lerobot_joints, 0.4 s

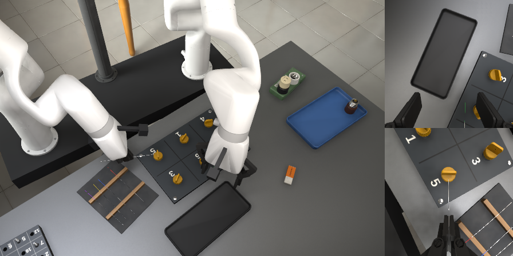R joints 34 -25 -1 158 11 31 -43, 363 -120 52, 19 24 -95, 92 -39 8, 1. L joints 28 12 -4 111 17 41 -47, 583 67 94, 19 -28 -94, -86 -51 -2, 89. Camera 908 -243 991, -46 30 -83, 53 85 1
{"right_j1.pos": 33.6, "right_j2.pos": -25.2, "right_j3.pos": -0.8, "right_j4.pos": 158.4, "right_j5.pos": 10.9, "right_j6.pos": 30.5, "right_j7.pos": -43.4, "right_grip.pos": 1, "left_j1.pos": 27.9, "left_j2.pos": 12.4, "left_j3.pos": -4.2, "left_j4.pos": 111.1, "left_j5.pos": 17.2, "left_j6.pos": 40.8, "left_j7.pos": -47.3, "left_grip.pos": 100}

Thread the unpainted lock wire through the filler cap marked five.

{"right_j1.pos": 33.9, "right_j2.pos": -23.6, "right_j3.pos": -0.4, "right_j4.pos": 157.2, "right_j5.pos": 11.0, "right_j6.pos": 29.9, "right_j7.pos": -42.9, "right_grip.pos": 0, "left_j1.pos": 27.9, "left_j2.pos": 12.4, "left_j3.pos": -4.2, "left_j4.pos": 111.1, "left_j5.pos": 17.2, "left_j6.pos": 40.8, "left_j7.pos": -47.3, "left_grip.pos": 100}
